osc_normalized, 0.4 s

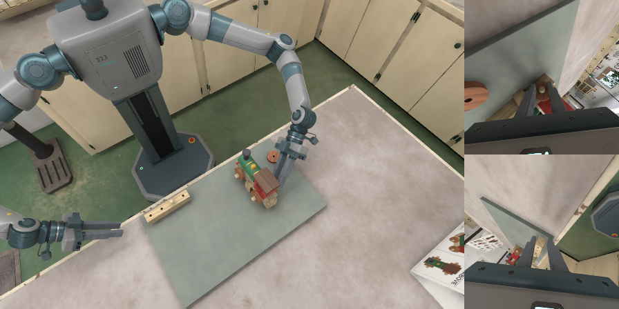R 536 -309 75, 27 72 -64, -91 -2 -41, 30. L 706 261 68, 42 -71 -56, 81 2 58, 30. Base. Camera 937 -64 1008, -40 24 -88, 55 83 -3

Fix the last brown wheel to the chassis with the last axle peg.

[0.000, 0.000, 0.000, 0.000, 0.000, 0.000, 0.53, -0.008, 0.035, 0.009, 0.000, 0.000, 0.000, 0.53, 0.000, 0.000, 0.000]
